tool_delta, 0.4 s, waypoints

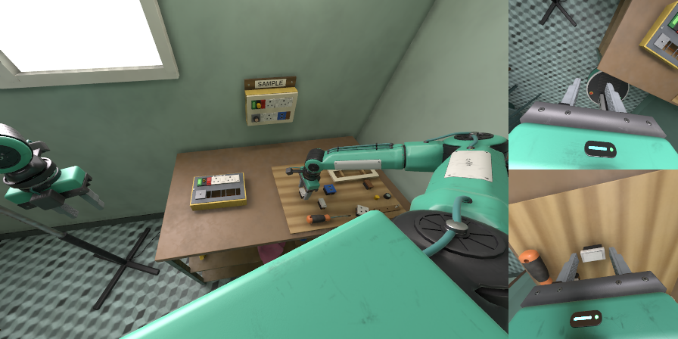R 233 669 449, 0 100 0, -15 0 99, 60. L -434 396 212, 0 100 -1, 92 1 40, 48. Base. Head -24 49. Camera 713, 0 75 66, 100 0 0

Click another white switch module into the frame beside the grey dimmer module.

R500501500500500500473 L500500500500500500500 B500500500 E501500
